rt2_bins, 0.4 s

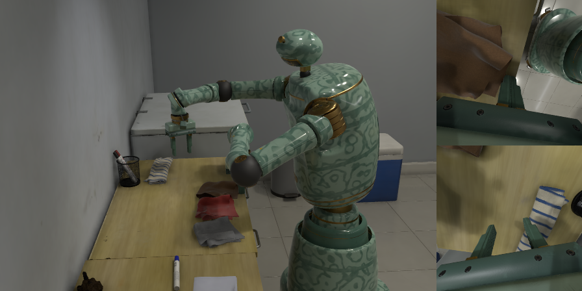R 594 -113 853, 0 -1 -100, 91 40 -1, 53. L 374 82 763, -1 0 -100, -100 1 1, 0. Base. Camera 501 1654 1482, -3 -94 -33, -100 4 -3

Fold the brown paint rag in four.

0 119 164 120 129 128 170 161 128 128 128 128 128 128 245 128 128 128
